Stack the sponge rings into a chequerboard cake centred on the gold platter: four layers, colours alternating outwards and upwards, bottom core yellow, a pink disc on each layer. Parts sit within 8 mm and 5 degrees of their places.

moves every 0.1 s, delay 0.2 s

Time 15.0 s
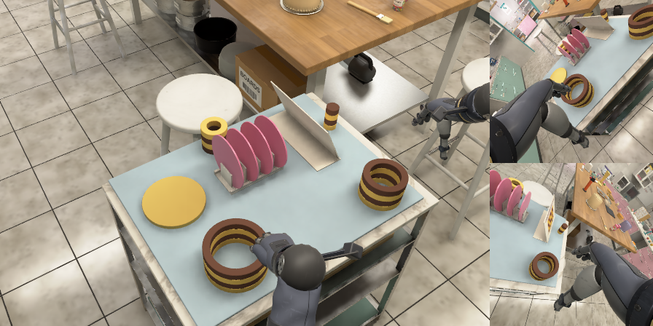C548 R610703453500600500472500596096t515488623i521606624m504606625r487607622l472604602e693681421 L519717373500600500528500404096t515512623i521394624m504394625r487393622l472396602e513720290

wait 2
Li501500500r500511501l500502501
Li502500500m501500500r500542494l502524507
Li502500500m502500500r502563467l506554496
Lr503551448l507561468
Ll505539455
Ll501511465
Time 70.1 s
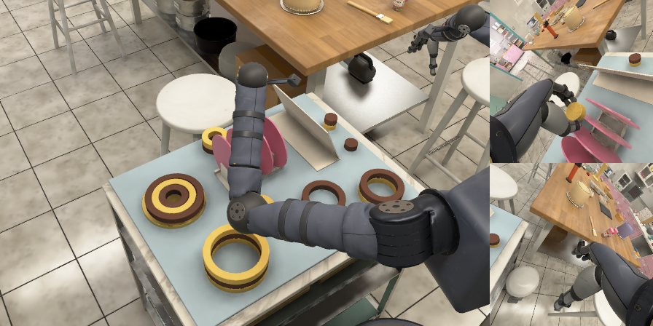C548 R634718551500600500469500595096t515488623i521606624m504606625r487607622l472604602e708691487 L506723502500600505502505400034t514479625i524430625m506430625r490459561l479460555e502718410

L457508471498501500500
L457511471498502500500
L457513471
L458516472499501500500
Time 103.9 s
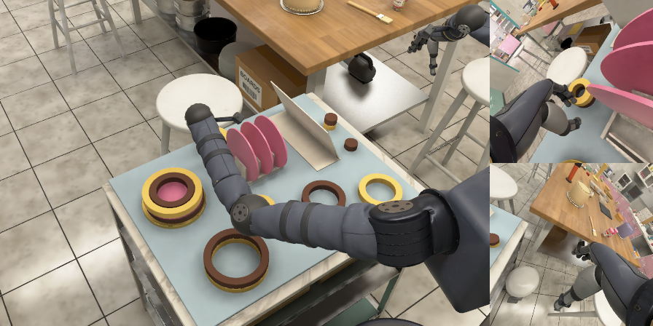C548 R634718551500600500469500595096t515488623i521606624m504606625r487607622l472604602e708691487 L474760507501600501506501400029t515476624i524432625m506431625r490460566l478461559e505721413

L502501504
L500500500
hold
hold
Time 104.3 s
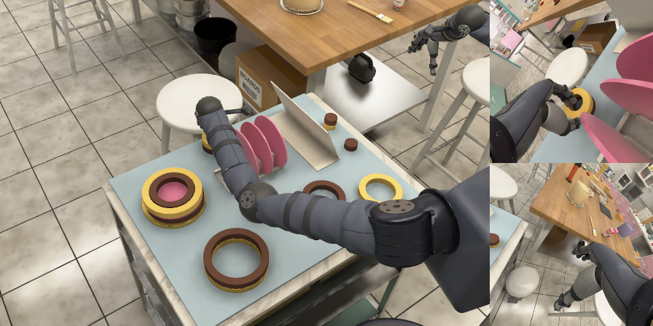C548 R634718551500600500469500595096t515488623i521606624m504606625r487607622l472604602e708691487 L479762516500600500511500401029t515476624i524432625m506431625r490460566l478461559e509721419

L499505500
L499511500t500499500m500501500
L499515500t500495500i500504500m500505500
L499515500
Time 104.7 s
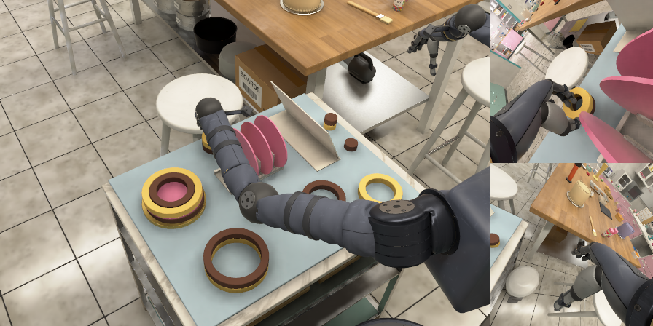C548 R634718551500600500469500595096t515488623i521606624m504606625r487607622l472604602e708691487 L479763516500600500511500401029t515476624i524432625m506431625r490460566l478461559e509721419

L500511500t500496500i500504500m500505500
L501507500t500496500i500504500m500505500
Li500504500m500505500
Lt500496500i500504500m500505500
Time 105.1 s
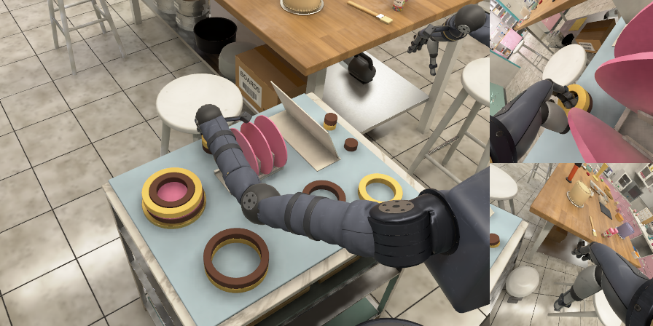C548 R634718551500600500469500595096t515488623i521606624m504606625r487607622l472604602e708691487 L478769516500600500511500401021t515471624i524436625m506436625r490460566l478461559e510722419

Lt500499500i499500500m500501500
Lt501494498i499501499m500501498r500500498l501499499
Lr500500497l501499497
L499496499t500493498i500503499m500504499
